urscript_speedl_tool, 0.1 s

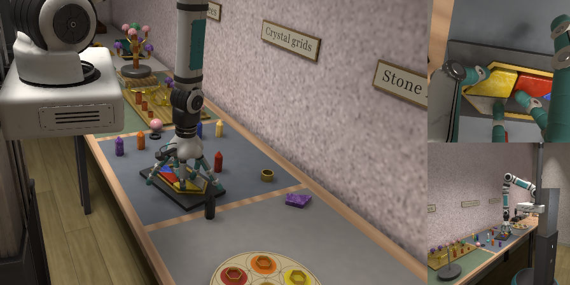R -45 632 975, 0 100 0, 6 0 100, 49, tips 0 -32 146, 97 -31 141, 19 26 147, -20 26 147, -103 -34 138. Base. Camera 1480, 3 46 89, 100 -6 0

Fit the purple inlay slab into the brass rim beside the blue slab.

speedl(in_tool([0.000, 0.000, 0.000, 0.00, 0.00, 0.00]), a=5)
rq_move(175)
set_thumb([0.000, 0.000, 0.000])
set_index([0.016, -0.016, -0.016])
set_middle([0.000, 0.000, 0.000])
set_ring([0.000, 0.000, 0.000])
set_little([0.000, 0.000, 0.000])
set_base([0.000, 0.000, 0.00])
